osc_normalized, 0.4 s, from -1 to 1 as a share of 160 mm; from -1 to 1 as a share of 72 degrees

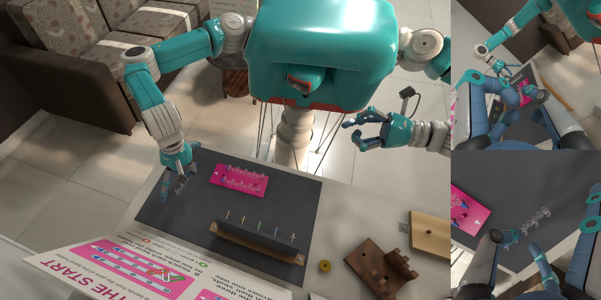R 517 -307 55, -1 0 -100, -17 -99 0, 17, tips 0 -15 123, 96 0 109, 0 15 123, -96 0 108. L 368 91 181, -11 -98 -16, -99 10 6, 6, tips 0 0 123, 19 0 91, 0 -19 91, -19 0 91. Base. Camera 831 -58 649, -56 -21 -80, -27 96 -6

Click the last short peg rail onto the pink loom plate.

[0.003, -0.001, -0.026, 0.000, 0.003, 0.011, 0.73, 0.000, 0.000, 0.000, 0.000, 0.000, 0.000, 0.000, 0.000, 0.000, 0.000, 0.000, 0.000, 0.000, 0.000, 0.000, 0.000, 0.000, 0.000, 0.91, 0.000, 0.000, 0.000, 0.000, 0.000, 0.000, 0.000, 0.000, 0.000, 0.000, 0.000, 0.000, 0.000, 0.000, 0.000]
